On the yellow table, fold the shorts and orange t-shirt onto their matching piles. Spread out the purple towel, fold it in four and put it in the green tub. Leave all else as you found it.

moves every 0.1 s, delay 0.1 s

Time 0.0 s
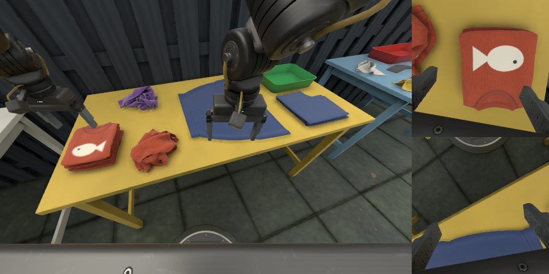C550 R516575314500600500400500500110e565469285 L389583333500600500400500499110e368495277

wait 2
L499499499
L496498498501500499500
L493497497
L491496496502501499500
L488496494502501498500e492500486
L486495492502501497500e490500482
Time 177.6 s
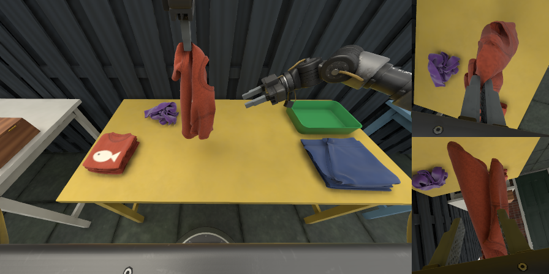C550 R535579363414550500500500400045e629542305 L485534364500598518500518402004e454479294

R500500500
hold
hold
hold
hold
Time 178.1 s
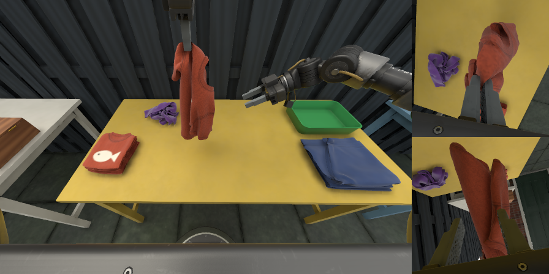C550 R535579364414550500500500400045e629542305 L485534364500598518500518402004e454479294

hold
hold
hold
hold
hold
hold
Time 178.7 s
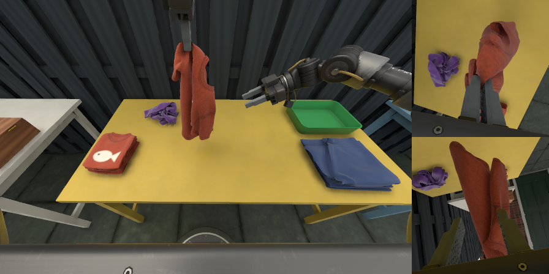C550 R535579364414550500500500400045e629542305 L485534364500598518500518402004e454479294

hold
hold
hold
hold
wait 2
R497500498500500502487
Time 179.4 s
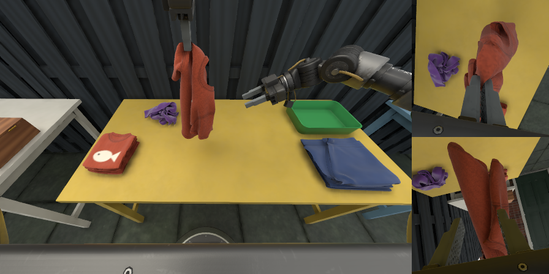C550 R535579364414550500500500400045e629542305 L485534364500598518500518402004e454479294

R493500496500500504500
R488500494500500507500
R484500493500500508500
R481501493500500509500
R479500493500500509500
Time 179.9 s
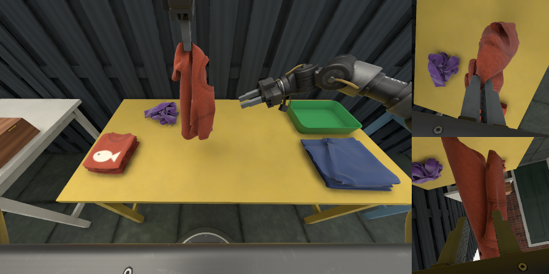C550 R530579361409542500500500400032e629547305 L485534364500598518500518402004e454479294

R478501493500500508500
R478501494500500507500
R478501496501500505500e494508506
R478502497500500504500
R478503498
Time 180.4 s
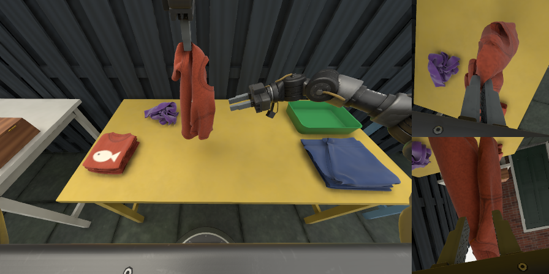C550 R520580359405532500500500400032e628554306 L485534364500598518500518402004e454479294

R478503499
R479504500
R479505500
R479505500
R481505500
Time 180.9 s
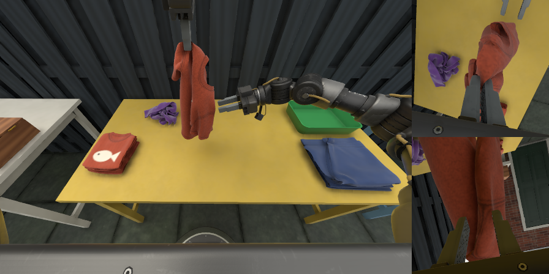C550 R509581359405531500500500400032e622557311 L485533364500598518500518402004e454479294

R485505500
R489504500
hold
R498500500
hold
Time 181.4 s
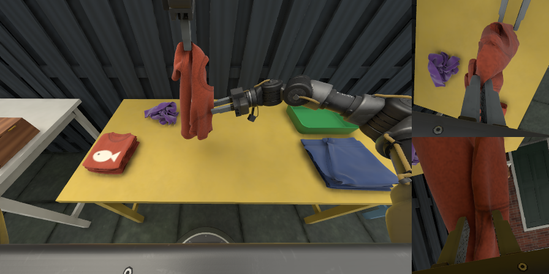C550 R504583359405531500500500400032e618558314 L485534364500598518500518402004e454479294

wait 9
R499500499
R497501499
R495501498501501500500
R495501499
R497500499
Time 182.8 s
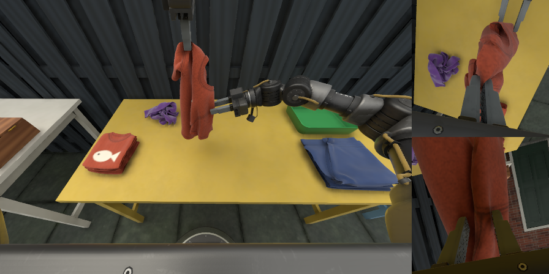C550 R503583358405531500500500400032e617559315 L485533364500598518500518402004e454479294

R499500500500500499500
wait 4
R500499500500500500490
R500499500500500500490
R500500500500500500490
hold
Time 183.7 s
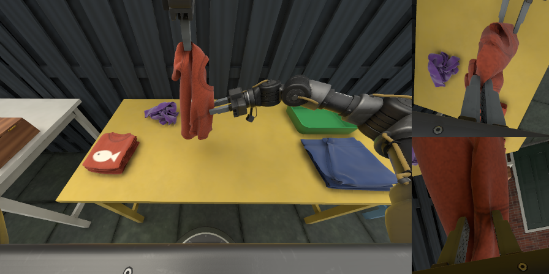C550 R502583358405531501499500400032e617558315 L485533364500598518500518402004e454479294

R500500499
hold
R500500500500500500490
R500500500500500500490
R500500500500500500492
R500500500500500500494
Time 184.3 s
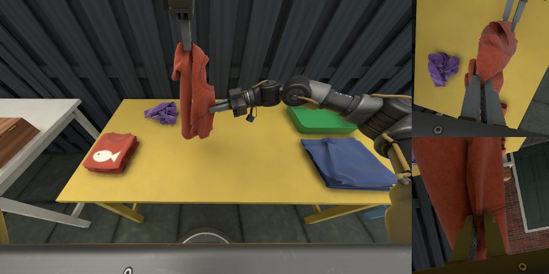C550 R502584358405531501499500400012e617558315 L485533364500598518500518402004e454479294

hold
hold
hold
hold
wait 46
R501497500500500499500 L497500500
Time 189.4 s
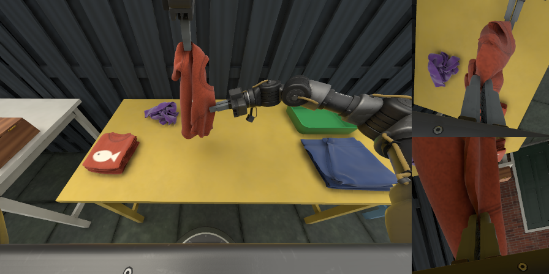C550 R502584358405531501499500400003e617558315 L485533364500598518500518402004e454479294

R503495500501500496500 L494501500500500499500
R506491501501500493500 L490501500500501498500
R508489501501500491500 L487501499500501498500
R510486502502500489500e499466500 L484502499500500497500
R512484502502500487500e498462500 L483503499499500497500
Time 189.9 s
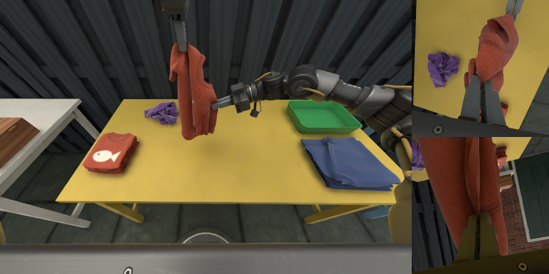C550 R505580359408540501499502400003e617553315 L481534364502598518500518402004e449478295

R513481502502500485500 L482504500499501496500
R513481502502500484500 L481505500500501496500
R511480503503501484500 L481505500500501496500
R509480503503501484500 L482505499500501496500
R507479502502501484500 L485505499499501496500
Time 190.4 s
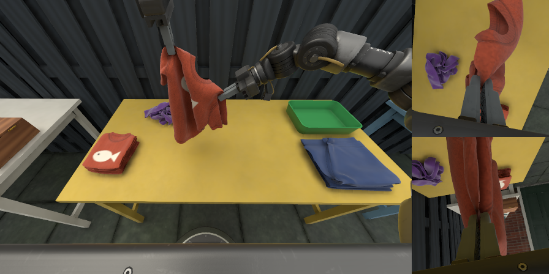C550 R511571360421561504499506400003e615534315 L473537364508598517500517402004e434477296

R505479502502501484500 L487505499499501495500
R503478502502501484500 L488506500500501495500
R501479502502501484500 L489507500500501495500
R499478502502501484500 L489507500500501495500
R499478502502501484500 L490507500499501494500
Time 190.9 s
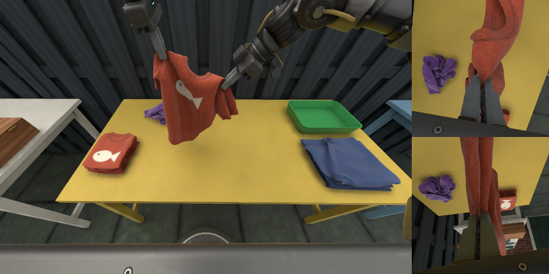C550 R513561361440580508500509400003e604515314 L467540364516597517500517401004e421479298

R500478502502502484500 L491507499499501494500
R501477502502502484500 L491508500499501494500
R500477502502502484500 L491509500499501494500
R500477502502502484500e454462485 L492509499499501493500
R499477501502502484500e451463481 L493510499499501493500
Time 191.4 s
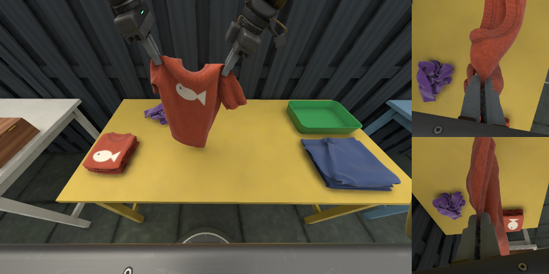C550 R513550362463592512500513401003e586496311 L462544364526595515500516401004e409484299

R499476501503502484500e448464477 L493510500499501493500
R499476501502502484500e446470475 L495510500499501493500
R501477502502502485500e445475476 L496510500499501493500
R501479502502502487500e449483479 L497509499499501494500
R501483501502502489500 L498508500499501494500
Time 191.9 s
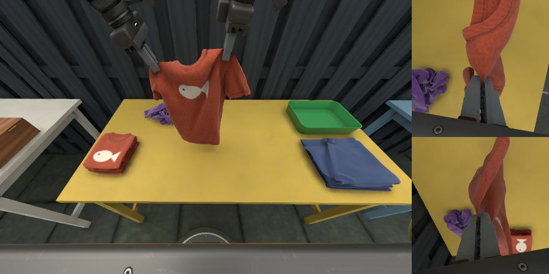C550 R513539363488598516500516401003e561481301 L460549364537592513500514401004e398491301

R501487501501502492500 L499506500
R500491500501501494500 L500504500500500497500
R501494500
R501498500
hold
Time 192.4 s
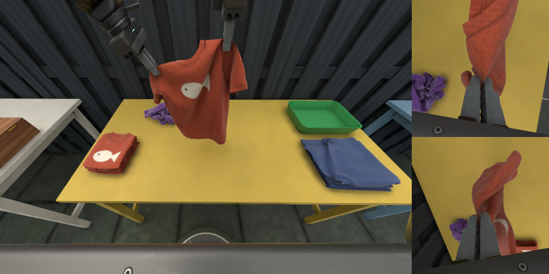C550 R513534363499598518500518402003e546478295 L459551364543590512500514401004e393495301

L501500500
hold
hold
hold
hold
hold
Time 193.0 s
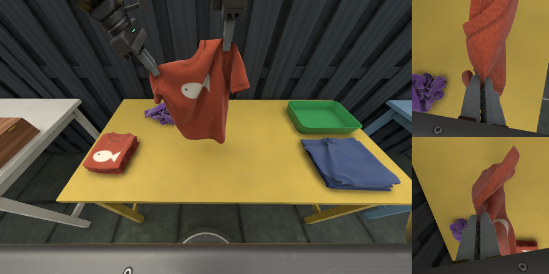C550 R513534364499598518500518402003e546478295 L459551364542590512500514401004e393495301

hold
hold
hold
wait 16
L500500500500500500531
hold
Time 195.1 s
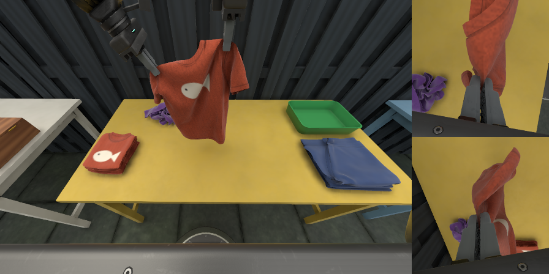C550 R513534364499598518500518402003e546478295 L459551364542590512500514401004e393495301

hold
hold
L500500499
hold
hold
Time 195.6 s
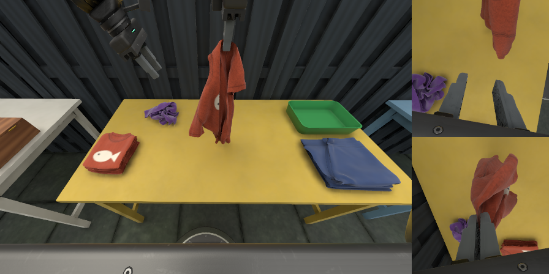C550 R513534364499598518500518402003e546478295 L459552364542590512500514401035e393495301

hold
hold
hold
hold
hold
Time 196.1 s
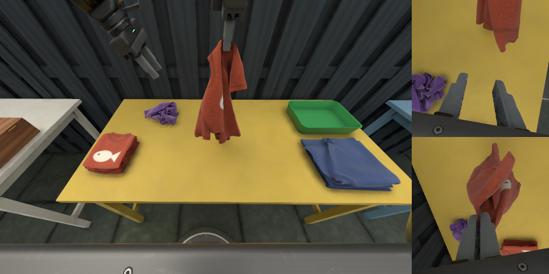C550 R513534364499598518500518402003e546478295 L459552364542590512500514401035e393495301

L497501500499500498500
L493503500499501495500
L488506500499501492500
L486508500498502489500
L485511500498502487500
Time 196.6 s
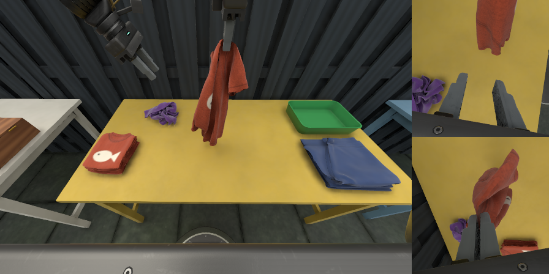C550 R513534364499598518500518402003e545478295 L456553364549586511500512401035e388498301

L488512500498502485500
L492514500497501485500
L496515500497501485500
L500516499497501486500
L503517499497501486500
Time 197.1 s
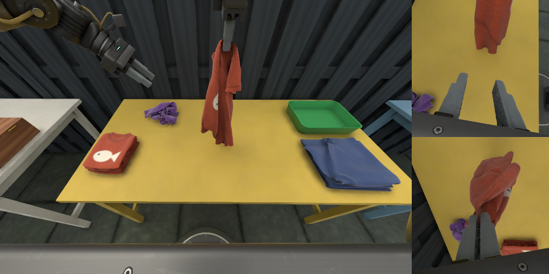C550 R513534364499598518500518402003e546478295 L452560364569572506500508400035e375512300

L506519498497501485500
L508521498498501485500
L511522497498501485500
L514523496497501485500
L516523496497500486500
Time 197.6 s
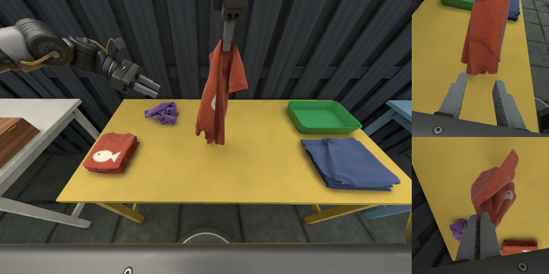C550 R513534364499598518500518402003e546478295 L456570363584554502500504400035e367529300

L517521496497500487500
L516518496498500489500
L512513497499500492500
L507507499
hold
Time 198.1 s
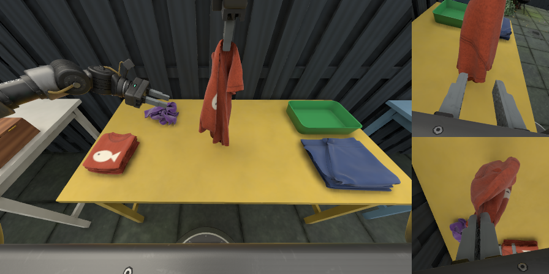C550 R513534364499598518500518402003e546478295 L462578361592538500500500400035e365544302

hold
hold
hold
hold
hold
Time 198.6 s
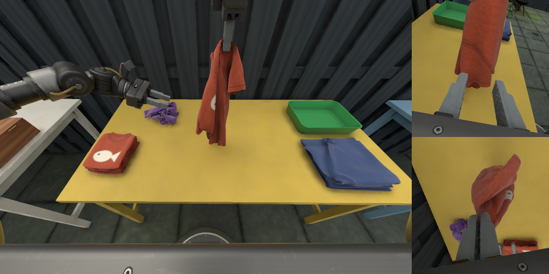C550 R513534364499598518500518402003e546478295 L463579361593538500500500400035e365545302

hold
hold
hold
hold
hold
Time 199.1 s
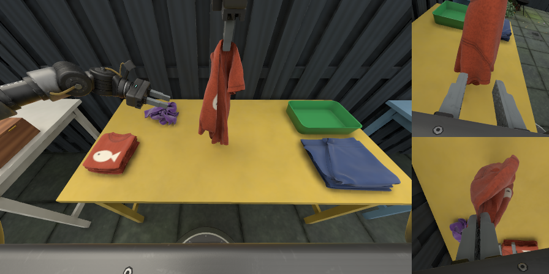C550 R513534364499598518500518402003e546478295 L463579361593538500500500400035e365545302

hold
hold
hold
hold
hold
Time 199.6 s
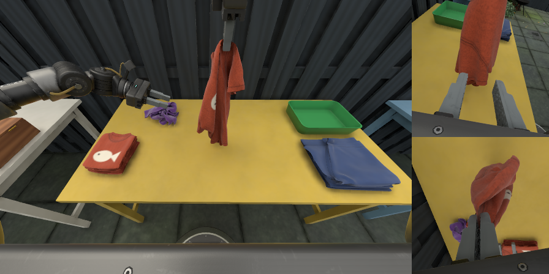C550 R513534364499598518500518402003e546478295 L463579361593538500500500400035e365545302

hold
hold
hold
hold
hold
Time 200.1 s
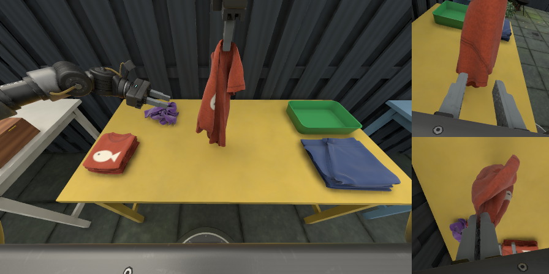C550 R513534364499598518500518402003e546478295 L463579361593538500500500400035e365545302

hold
hold
hold
hold
hold
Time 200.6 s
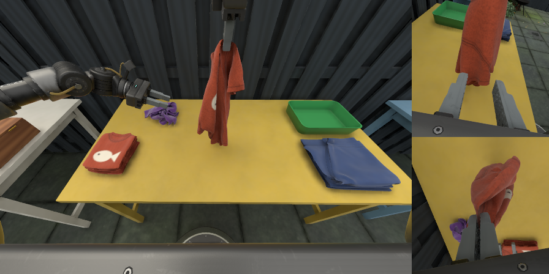C550 R513534364499598518500518402003e546478295 L463579361593538500500500400035e365545302

hold
hold
hold
hold
hold
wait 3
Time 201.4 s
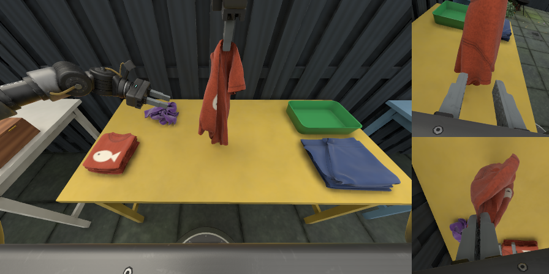C550 R513534364499598518500518402003e546478295 L463579361593538500500500400035e365545302

hold
hold
hold
hold
hold
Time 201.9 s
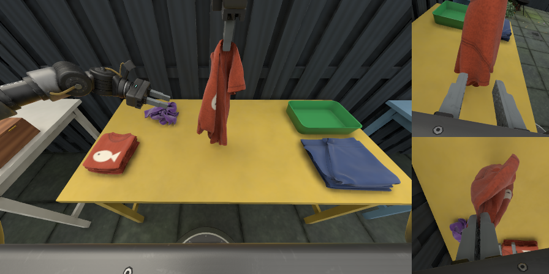C550 R513534364499598518500518402003e546478295 L463579361593538500500500400035e365545302

hold
hold
hold
hold
hold
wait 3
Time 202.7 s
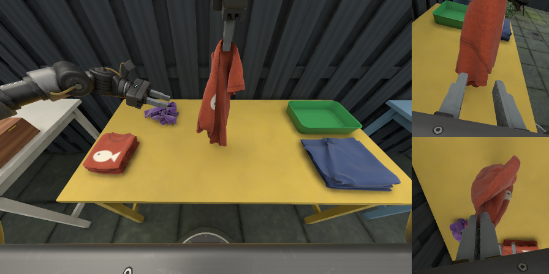C550 R513534364499598518500518402003e546478295 L463579361593538500500500400035e365545302

hold
R500500499500498499500 L501500499
R500500499500495499500 L501499499
R500499500500491498500 L502498500500500499500
R501499500500488498500 L502497500
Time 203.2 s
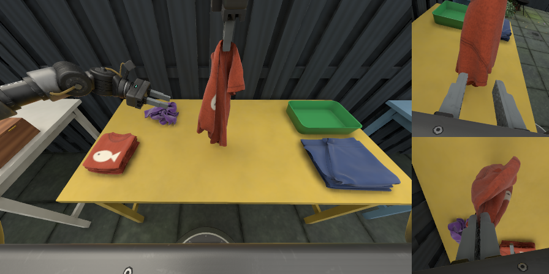C550 R513534363500598517505517402003e545478295 L463578361593538500500500400035e365545302

R500499500500486497500 L503497500
R500500499500484497500 L503496500
R500499499500483497500 L503495499500500499500
R501499500500482497500 L503495499
R501499500500482497500 L503496499
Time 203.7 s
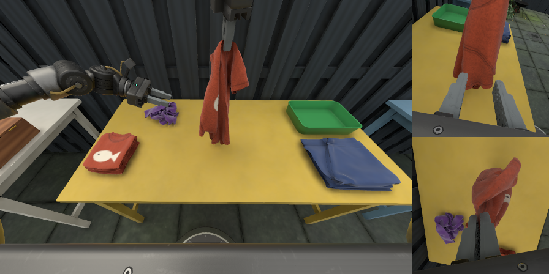C550 R513534363500598517531516406003e545477293 L464577361593536500500500400035e366545302

R500500500500483497500 L503496500
R500500500500483497500 L503496500
R500500499500482497500 L503496500500500499500
R501500499500482497500 L503496500
R501499500500483497500 L502496500
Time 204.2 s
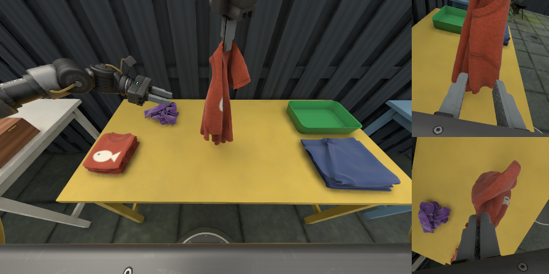C550 R513534363500599517558514420003e545476292 L466575361593535500500500400035e366545303

R500499500500483497500 L503495500
R500500500500483497500e499501501 L503495500500500499500
R500500499500483497500 L503496499
R500500500500483497500 L502496499
R500499500500484497500 L502496500
